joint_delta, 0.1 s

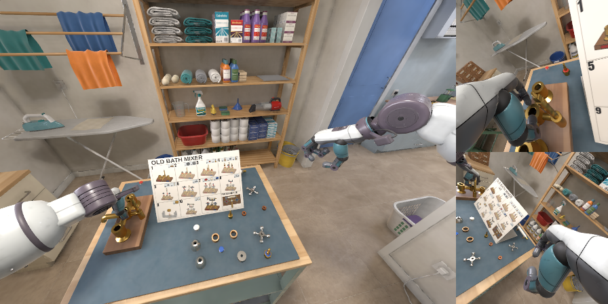R joints 99 96 -84 127 93 -58 2, 482 -416 344, 0 0 -100, 87 50 0, 14, tips 24 35 133, 26 83 135, 9 55 93. L joints 54 67 -63 121 31 -83 88, 587 363 105, -1 0 -100, -84 -54 0, 14, tips 24 -34 133, 26 -82 135, 9 -55 82. Torso joints 559. Base. Camera 127 -16 705, 79 -15 -59, -18 -98 0

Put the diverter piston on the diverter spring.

R500500500500500500500501t500500499i500500500m500500500 L503502503503505496498499t500500500i499500500m500501509 B500500500
